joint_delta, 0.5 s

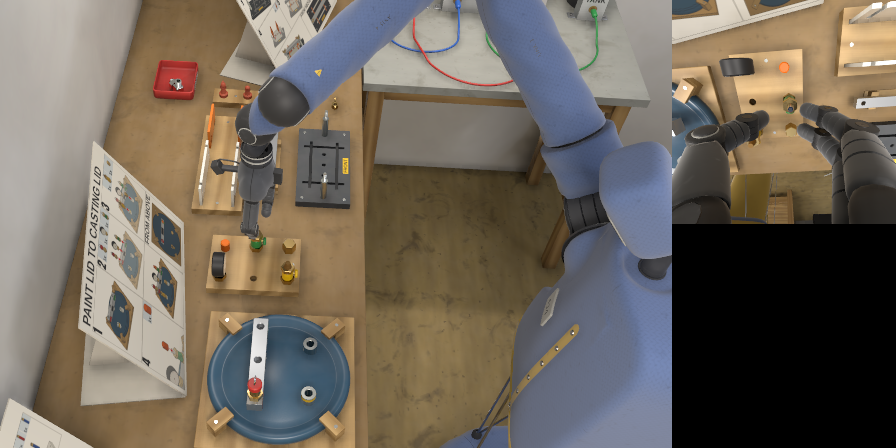R joints 141 25 -142 110 -51 33 -106, 733 -186 127, 1 1 -100, 4 -100 0, 38, tips 0 -31 176, 15 30 178, -15 29 178. Torso joints 499. Base. Camera 467 826 1389, 6 -63 -77, -98 -19 7

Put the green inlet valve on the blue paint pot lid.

R485511512497482491418500t500500500i500500500m500500500 B500500500
